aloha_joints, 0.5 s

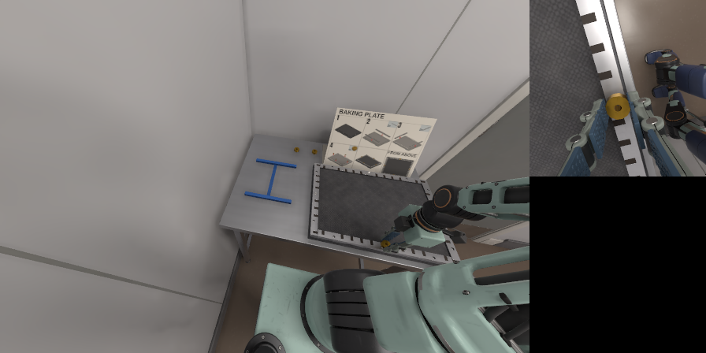R joints 81 27 42 136 -39 29 -97, 270 -226 96, 0 0 -100, -100 0 0, 27. Torso joints 436. Base. Head 12 52. Camera -7 151 715, 60 13 -79, 21 -98 0
[1.416, 0.475, 0.736, 2.371, -0.686, 0.509, -1.688, 0.20, 0.436, 0.000, 0.000, 0.000, 0.210, 0.908]

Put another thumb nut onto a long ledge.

[1.389, 0.491, 0.706, 2.373, -0.715, 0.489, -1.662, 0.00, 0.436, 0.000, 0.000, 0.000, 0.210, 0.908]
